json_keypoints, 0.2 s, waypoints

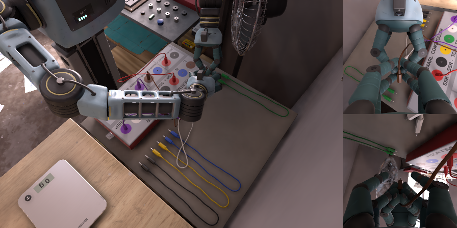R 501 109 130, -30 81 -50, -89 -43 -15, 44, tips 19 -30 131, 19 30 131, -19 9 126, -19 -10 126. L 492 118 148, 37 -49 -79, -89 -42 -15, 0, tips 19 3 131, 19 -7 132, -19 -13 131, -19 11 130. Base. Camera 745 -328 751, -34 35 -87, 77 64 -4
{"right": {"points": [537.6, 11.6, 191.0, 529.9, 122.2, 135.3, 473.1, 95.1, 125.6], "thumb": [18.6, -29.8, 131.1], "index": [18.6, 30.1, 131.2], "middle": [-18.6, 9.2, 125.6], "ring": [-18.6, -10.3, 125.9]}, "left": {"points": [448.1, 177.3, 243.4, 483.0, 114.2, 146.9, 500.9, 122.7, 149.9], "thumb": [18.8, 2.8, 131.5], "index": [18.6, -7.0, 132.0], "middle": [-18.6, -12.6, 131.1], "ring": [-18.6, 11.1, 130.5]}, "base": [0.0, 0.0, 0.000]}

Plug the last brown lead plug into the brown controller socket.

{"right": {"points": [538.1, 10.0, 192.0, 530.5, 120.6, 136.3, 474.0, 93.8, 126.6], "thumb": [18.6, -29.3, 131.0], "index": [18.6, 29.7, 131.1], "middle": [-18.6, -8.1, 115.4], "ring": [-18.6, 6.9, 115.8]}, "left": {"points": [436.5, 193.2, 267.2, 467.1, 128.4, 169.8, 493.4, 140.9, 174.2], "thumb": [18.8, 14.9, 130.8], "index": [18.6, -15.0, 130.4], "middle": [-18.6, -15.2, 130.5], "ring": [-18.6, 15.6, 130.5]}, "base": [-0.1, 0.0, 0.000]}
